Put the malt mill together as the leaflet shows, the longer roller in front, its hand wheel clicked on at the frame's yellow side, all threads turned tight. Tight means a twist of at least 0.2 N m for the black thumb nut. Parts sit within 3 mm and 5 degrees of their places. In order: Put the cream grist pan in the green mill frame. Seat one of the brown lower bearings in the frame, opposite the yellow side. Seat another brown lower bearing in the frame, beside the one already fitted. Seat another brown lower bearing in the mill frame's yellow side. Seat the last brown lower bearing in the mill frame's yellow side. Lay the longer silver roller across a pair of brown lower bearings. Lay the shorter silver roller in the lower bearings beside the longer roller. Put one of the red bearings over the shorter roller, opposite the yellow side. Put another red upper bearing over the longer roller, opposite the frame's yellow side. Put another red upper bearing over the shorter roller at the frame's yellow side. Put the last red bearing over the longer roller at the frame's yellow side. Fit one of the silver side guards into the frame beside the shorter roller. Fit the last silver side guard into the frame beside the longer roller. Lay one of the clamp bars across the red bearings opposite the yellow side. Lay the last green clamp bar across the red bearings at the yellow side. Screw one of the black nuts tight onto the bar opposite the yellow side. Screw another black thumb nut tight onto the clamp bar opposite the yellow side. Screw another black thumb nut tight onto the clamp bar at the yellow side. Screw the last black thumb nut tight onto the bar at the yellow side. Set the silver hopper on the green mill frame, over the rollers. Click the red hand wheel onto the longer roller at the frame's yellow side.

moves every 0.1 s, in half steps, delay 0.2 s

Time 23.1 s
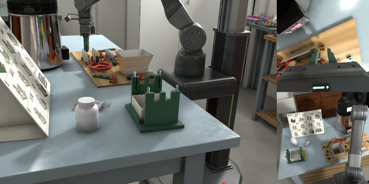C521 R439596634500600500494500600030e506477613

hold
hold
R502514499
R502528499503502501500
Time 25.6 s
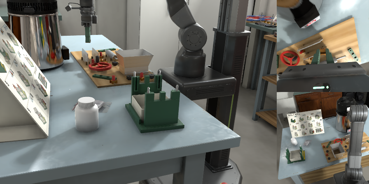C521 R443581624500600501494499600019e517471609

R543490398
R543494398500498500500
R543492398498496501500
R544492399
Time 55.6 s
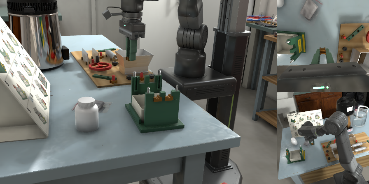C521 R496572514500600500459499591019e547467577

R532500406498514501500
R529506422497512499500
R519514448497508499500
R509518475
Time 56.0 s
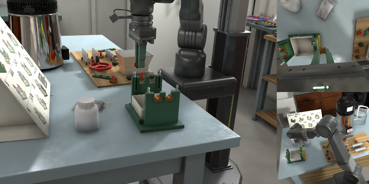C521 R503572492499600500470499595019e547472564

R502512492
hold
hold
hold
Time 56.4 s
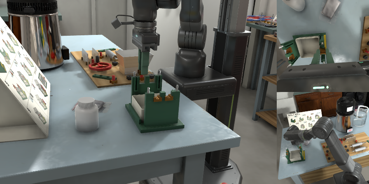C521 R505575487500600500472500596019e547475559

hold
hold
R500498504
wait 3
R502500503500502500500
R504504503
R504506503
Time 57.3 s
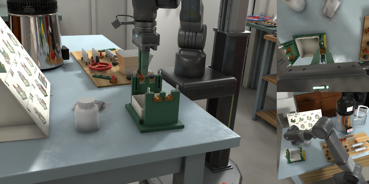C521 R505575487500600500472500596019e547475559

R501506502
R498504501
R498502501
hold
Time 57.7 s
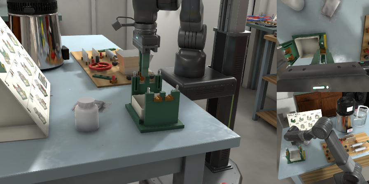C521 R505577487500600500473500596019e547475558

R502500503
hold
R499498503
hold
R501498502
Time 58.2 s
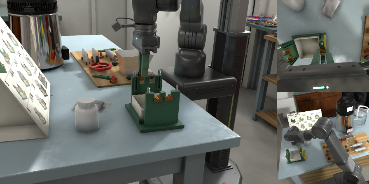C521 R505577487500600500473500596019e547475558

R504500503
R502500503
R500500504
R499504503
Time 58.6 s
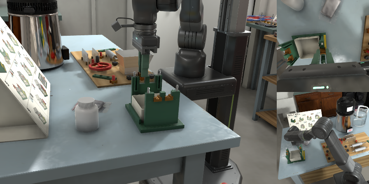C521 R505577487500600500473500596019e547475558

R499508503
R501510502
R501510502
R501510502
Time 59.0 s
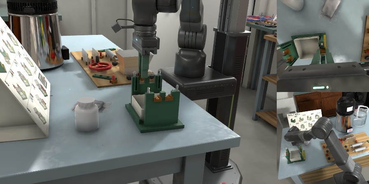C521 R505579487500600500473500596019e547475558

R501508502
R501508502
R501508502
R499508503
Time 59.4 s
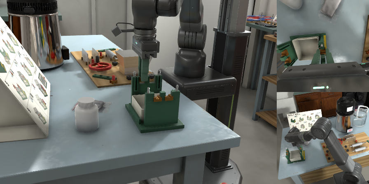C521 R505581487500600500473500596019e546476556

R499506503
hold
hold
R501500502500500500510
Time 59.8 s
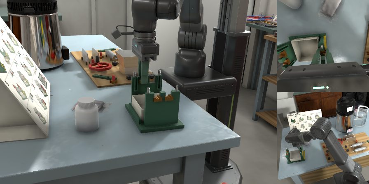C521 R505583487500600500473500596019e546477556

R501500502500500500507
hold
hold
R502496503
R502480503
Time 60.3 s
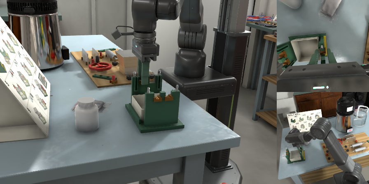C521 R505583487500600500473500596029e546477555

R500462504
R499438507500502500500
R497426520500506500500
R493444557500516500500
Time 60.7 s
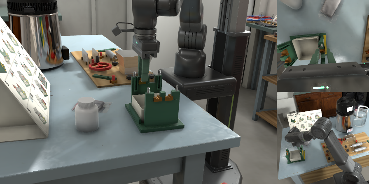C521 R505579487500600500473500596026e546476557

R488474594500526500500
R487492611500534500500
R488500613500536500500
R487502608500536500500
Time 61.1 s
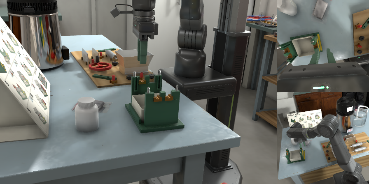C521 R504568498500600500484500599026e549469569

R486504606502538499500
R487504604502538499500
R488502601501538502500
R489502598501538502500
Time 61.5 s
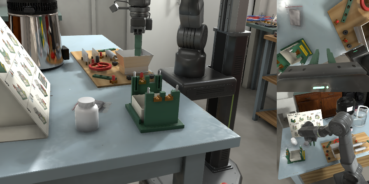C521 R501569522500600500512500599026e551464585

R489504598500538500500
R488504596502538499500
R488502596502538499500
R488502596501538502500
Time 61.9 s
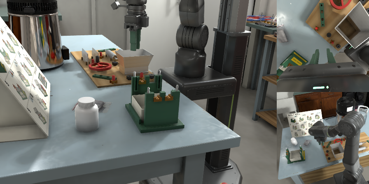C521 R498570543500600499540501592026e556462597

R489504598501538502500
R488504601502538499500
R486504602502538499500
R485510605503538501500
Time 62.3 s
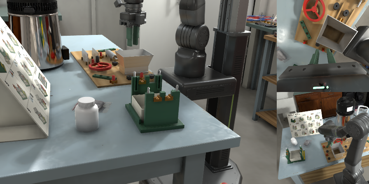C521 R496571564500600499565501576026e561461606

R486518606501536502500
R488540596500534500500
R488562580502532499500
R491576549503522501500
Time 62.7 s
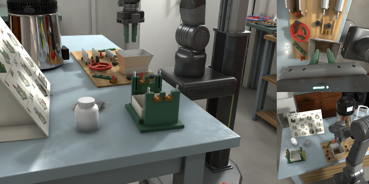C521 R493573587500600499584500555026e565461610

R496580521503512501500
R500564504503506501500
R500542500
R500520500
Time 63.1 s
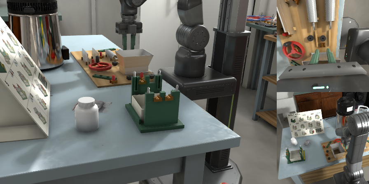C521 R491588599500600499592500539026e553461605

hold
hold
hold
hold
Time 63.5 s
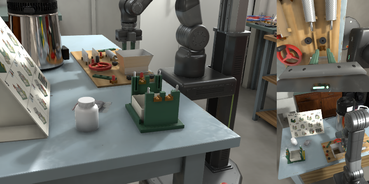C521 R491594599500600500592500538026e547462603

hold
R501500497
hold
hold
hold
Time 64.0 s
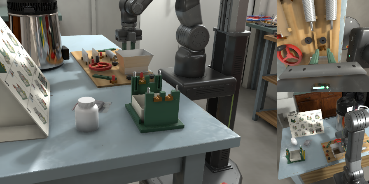C521 R491594598500600500592500539026e547462603

R500516500
R502530499
R499534498
R500530500
R503518501
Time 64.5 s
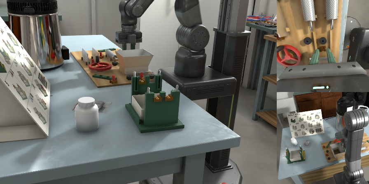C521 R491598598500600500592500538026e544463601

R502506499
R500500500
hold
hold
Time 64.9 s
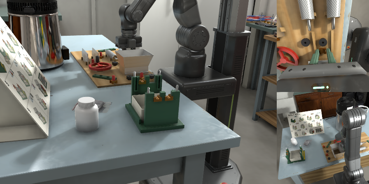C521 R491602598500600500592500538026e539464599

R502500499498500501474
hold
hold
hold
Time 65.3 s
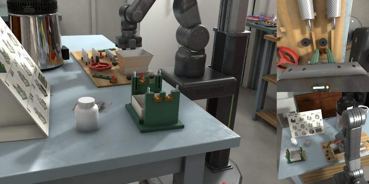C521 R491602598500600500592500538026e539464600

R500496500
R500482500
R501464502
R501438502
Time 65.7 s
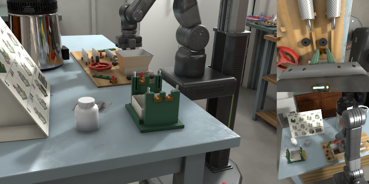C521 R491601598500600500592500538023e540464600

R500416500
R502400499
R499398494
R481428462502502499500
